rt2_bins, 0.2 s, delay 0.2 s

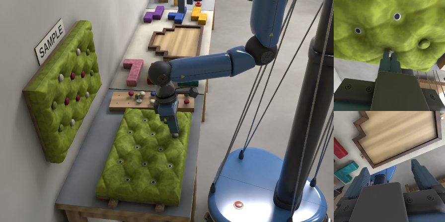R 507 -257 218, 0 0 -100, 0 -100 0, 94. L 300 388 69, -16 -5 -99, 26 -97 0, 5. Base. Camera -66 1230 886, 33 -71 -63, -92 -40 -3

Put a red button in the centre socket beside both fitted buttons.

0 128 128 128 128 128 128 0 151 113 136 126 117 125 176 128 128 128
